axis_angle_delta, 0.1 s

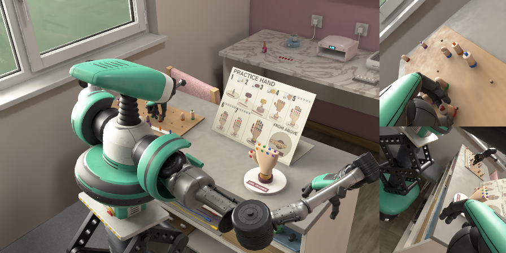R 330 -529 175, 1 0 -100, -6 100 0, 65, tips 15 7 124, 24 87 126, 7 87 125, -10 41 66, -21 39 60. L 462 431 35, 1 0 -100, 15 -99 0, 16, tips 15 -29 125, 24 -61 126, 6 -60 126, -10 -40 66, -21 -40 59. Base. Camera -523 -998 1037, 54 66 -52, 75 -65 -5

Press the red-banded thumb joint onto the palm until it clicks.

right position: 0.0 0.0 0.0; gripper: 6.6; thumb: 0.0 0.0 0.0; index: 0.0 0.0 0.0; middle: 0.0 0.0 0.0; little: 0.0 0.1 0.0
left position: 0.0 0.0 0.0; gripper: 0.0; thumb: 0.1 -1.1 -0.3; index: -0.1 0.0 -0.1; middle: 0.0 0.4 -0.2; ring: 0.0 0.0 -0.3; little: 0.0 0.0 -0.2
base: 0.0 0.0 0.0
